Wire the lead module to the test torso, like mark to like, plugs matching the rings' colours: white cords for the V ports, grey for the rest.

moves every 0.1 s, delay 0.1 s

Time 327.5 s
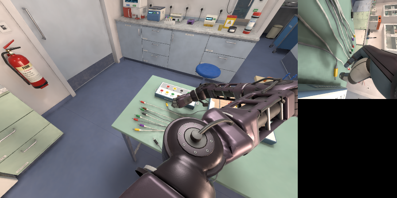C548 R537632356454571554424500435008t513525605i513555606m506536562r491533555l482533550e586559299 E444548

R496455500499513501500
R492452502500515501500
R481472509500515501500r500500499
R472498515500516501500
R477525513500516500500
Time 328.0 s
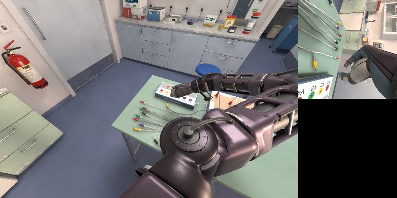C548 R532614359468571563410498456008t513525604i513555606m506536562r492533556l482533550e589547292 E444548

R489543505501516499500
R496544499501516498500
R497535497500514498500
R498519498500508499500
R498507499
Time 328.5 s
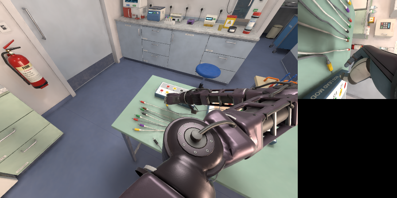C548 R528633361487571569402500483008t513525604i513555606m506536562r492533555l482533550e588558295 E444548

hold
hold
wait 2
R499500501
hold
hold
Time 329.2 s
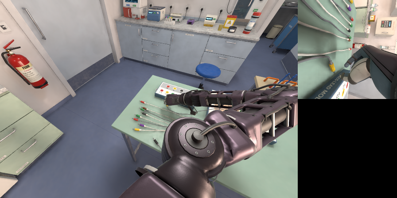C548 R529633361488571570401500483008t513525604i513555606m506536562r492533555l482533550e588560294 E444548

hold
R498511501500502500500
R498522503500504500500
R498522503
R498516500500502499500
R498508499
